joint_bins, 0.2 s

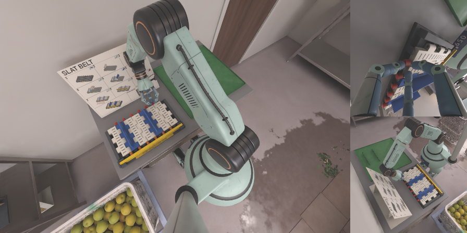R joints -8 44 87 8 74 -169, 396 98 854, -57 8 -82, -81 11 57, 17, tips 0 -18 145, 14 8 145, -14 7 145. Torso joints 258. Base. Head -34 68. Camera 21 178 1481, 32 -21 -92, -55 -83 0

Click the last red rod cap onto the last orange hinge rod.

124 118 140 119 106 128 41 128 125 129 132 130 130 124 131 130 128 128 128 128 128 128
